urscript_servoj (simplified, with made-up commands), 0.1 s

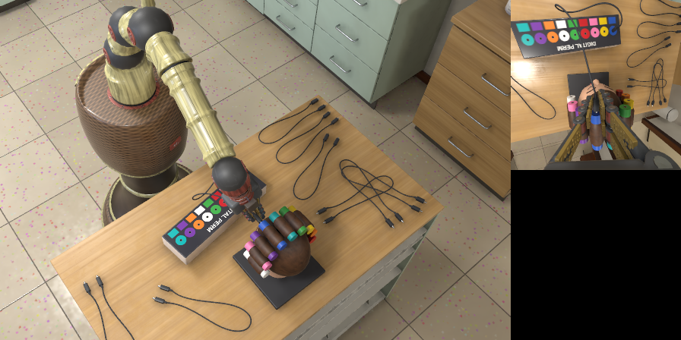R joints 24 32 11 71 17 67 -15, 700 -211 1109, 10 26 -96, 26 93 28, 12. Torso joints 257. Base. Camera 1104 -831 2437, -30 46 -83, 82 58 2
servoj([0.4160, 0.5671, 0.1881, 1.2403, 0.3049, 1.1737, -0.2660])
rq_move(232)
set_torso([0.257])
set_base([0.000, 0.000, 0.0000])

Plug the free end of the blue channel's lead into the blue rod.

servoj([0.4127, 0.5874, 0.1814, 1.2154, 0.3049, 1.1746, -0.2596])
rq_move(255)
